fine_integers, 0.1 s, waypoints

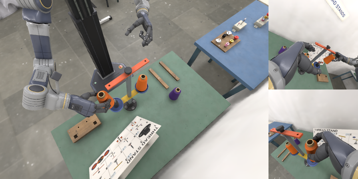R 528 -217 364, -11 73 -68, 98 17 2, 44, tips 14 16 124, 24 75 125, 5 76 125, -10 43 56, -22 42 51. L 387 69 420, 25 -93 -26, -97 -26 0, 85, tips 16 3 124, 24 -97 126, 6 -97 125, -10 -40 66, -22 -39 60. Base. Camera 767 -222 900, -33 23 -92, 61 79 -1
52756,-21661,36449,-15538,-18671,-7058,4448,1443,1582,12429,2364,7457,12540,538,7604,12535,-984,4341,5551,-2223,4213,5093,38713,6861,42015,16148,-12391,12364,8490,1552,302,12439,2366,-9704,12569,648,-9673,12510,-963,-4045,6587,-2152,-3875,5950,0,0,0

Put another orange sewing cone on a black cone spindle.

52536,-19416,36448,-15527,-18533,-7210,3020,1643,4482,11729,2264,6257,12340,538,6004,12035,-992,4363,5529,-2160,4131,5064,38642,6949,42065,16145,-12391,12366,8492,1543,302,12436,2357,-9797,12551,649,-9677,12505,-963,-4044,6597,-2121,-3883,5900,76,11,3
